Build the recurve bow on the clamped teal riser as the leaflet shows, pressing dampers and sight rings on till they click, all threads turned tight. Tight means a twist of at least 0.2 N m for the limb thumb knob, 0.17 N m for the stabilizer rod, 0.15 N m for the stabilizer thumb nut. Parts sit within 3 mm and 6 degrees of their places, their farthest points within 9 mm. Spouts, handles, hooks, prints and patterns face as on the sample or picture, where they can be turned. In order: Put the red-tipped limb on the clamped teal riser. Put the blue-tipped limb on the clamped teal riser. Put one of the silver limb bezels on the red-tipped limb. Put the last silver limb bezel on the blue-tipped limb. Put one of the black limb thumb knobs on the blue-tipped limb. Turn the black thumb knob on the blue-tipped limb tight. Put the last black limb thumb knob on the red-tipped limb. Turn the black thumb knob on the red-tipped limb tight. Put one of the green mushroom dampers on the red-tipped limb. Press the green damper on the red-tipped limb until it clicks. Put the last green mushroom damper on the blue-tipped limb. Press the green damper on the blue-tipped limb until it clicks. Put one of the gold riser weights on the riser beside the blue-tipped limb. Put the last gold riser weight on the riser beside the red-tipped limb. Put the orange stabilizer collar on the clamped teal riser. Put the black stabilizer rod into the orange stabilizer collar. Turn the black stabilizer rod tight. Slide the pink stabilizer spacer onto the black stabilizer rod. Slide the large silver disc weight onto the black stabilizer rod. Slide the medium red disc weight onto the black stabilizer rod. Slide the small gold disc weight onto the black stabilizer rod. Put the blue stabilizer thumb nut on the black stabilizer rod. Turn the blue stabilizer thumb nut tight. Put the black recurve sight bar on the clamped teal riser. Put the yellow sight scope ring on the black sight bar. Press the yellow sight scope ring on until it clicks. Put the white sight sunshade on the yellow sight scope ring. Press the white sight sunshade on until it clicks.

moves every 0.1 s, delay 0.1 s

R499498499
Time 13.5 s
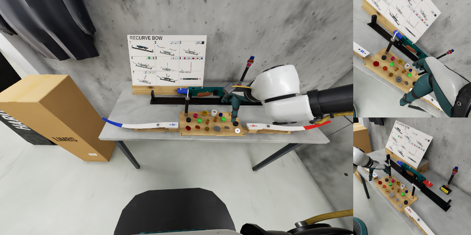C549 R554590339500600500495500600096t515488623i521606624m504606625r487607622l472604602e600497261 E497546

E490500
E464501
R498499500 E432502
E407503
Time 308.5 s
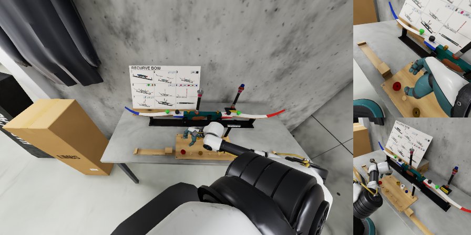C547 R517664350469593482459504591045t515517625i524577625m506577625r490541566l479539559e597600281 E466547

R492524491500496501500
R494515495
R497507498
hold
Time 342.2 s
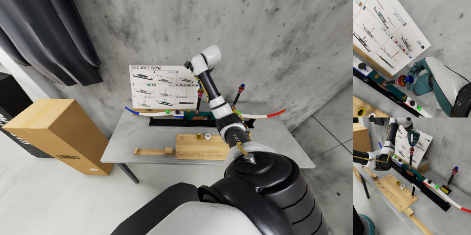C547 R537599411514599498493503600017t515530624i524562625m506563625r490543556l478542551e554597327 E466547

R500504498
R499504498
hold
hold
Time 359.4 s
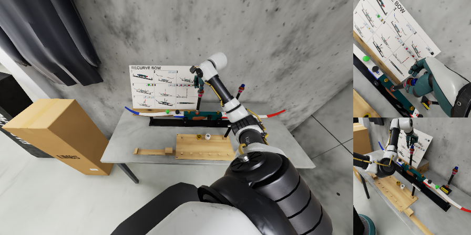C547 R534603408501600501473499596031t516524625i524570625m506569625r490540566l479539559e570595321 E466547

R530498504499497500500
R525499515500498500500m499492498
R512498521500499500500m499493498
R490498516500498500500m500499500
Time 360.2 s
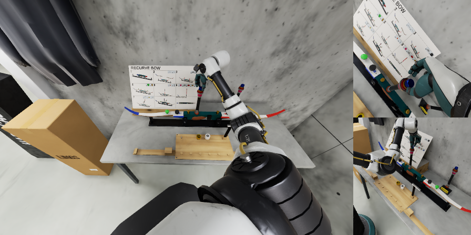C547 R534603412500600500467500594035t510520625i524570625m506569625r490540566l479539559e568592323 E466547

R512498481500497500500t503503500
R525498493t500501500
R530498506t499500500
R519499511
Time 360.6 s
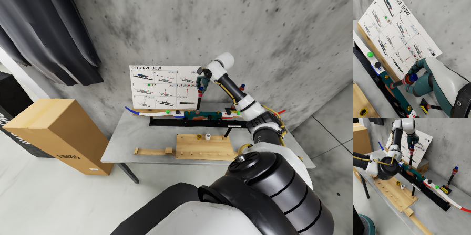C547 R539603407500600501463499593035t515524625i524570625m507577627r490540566l479539559e581587318 E466547

R498499508m499493498
R486498502i499494499m500499499
R488497499
Ri500499500
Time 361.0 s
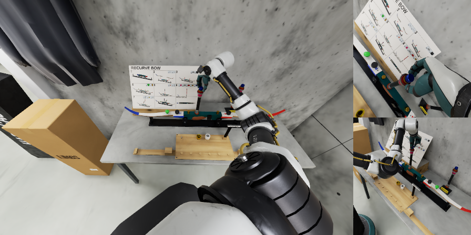C547 R538603410500600500464500593030t515524625i524569625m506569625r490540566l479539559e576589320 E466547

Ri500501501
hold
Rt500506500i500495500m500494501
Ri500493500m500491501
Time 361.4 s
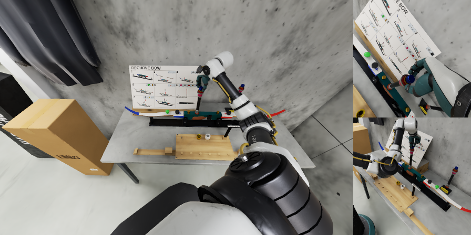C547 R538603410500600500464500593028t515525625i524568626m506568625r490540566l479539559e575589321 E466547

Rt500506499i500493499m500495500
Rt500505500i500495500
Rt500506498i499496499m500496498r500500499
Rt502515495i499492497m499491496r500500497l500500498
R499498498500501500500t502518494i498490497m499489496
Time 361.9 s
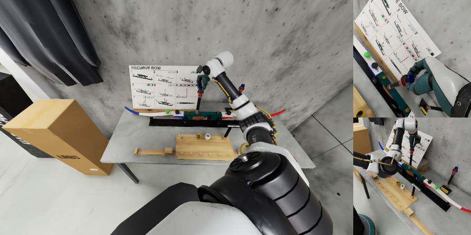C547 R538603410500600500464500593019t515530625i524563626m507564626r490540566l479539559e575589321 E466547

R499498499500507500500i498491497r500500497l501500497
R500498499500514500500i498491497r500500497
R500498498500522500500t502518494r500500497l501501498
R499498498500526499500t503518494r500500497l500500498
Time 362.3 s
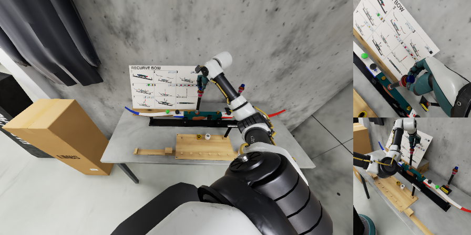C547 R538603410500600500477500597017t514531624i523562625m506563626r490540562l479540556e572593321 E466547

R500498499500528499500t505519494i499491497m500488495r500500497l500500498
R500498499500529500500t506521493i498490497m500487495l500500498
R500498498500529500500t507524491i498489496m499486494r500501497l500501498
R500498498500529499500t508525490i498489496m499485493l500501498
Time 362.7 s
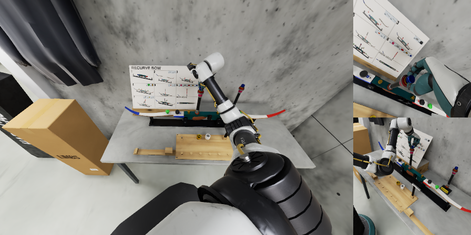C547 R538604410499600500511500599016t512531624i524561625m507564626r491540559l479540554e562598323 E466547

R500498498500528499500
R500498498500527499500t509525491r499501499l500501499
R500497498499524499500
R500497498499519499500t508518494i498492497m499489495r500501500
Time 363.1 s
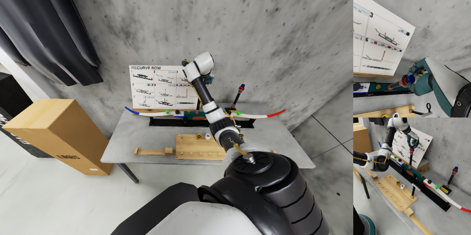C547 R538604410500600500552500585015t511532623i525561625m507564626r490541557l478541551e543601326 E466547

R500498498500510500500t503505499i499498500m500497499r501500500
Rt500499500i500502500m500501500l500499500
Rt501497500i500504500m500503500r500499500
Rt501495500i500506500m500505500r500499501l500499501
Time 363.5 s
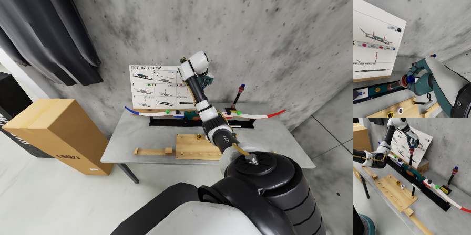C547 R538603410500600500563500578017t510531624i525562625m507565626r491541557l478542551e541601327 E466547

Rt504494501i499505500m500504500r500498503l501498503
Rt504496501m500501500r499500506l501499505
Ri499501500
R500498499500498500500m500499499r500500503l500500502
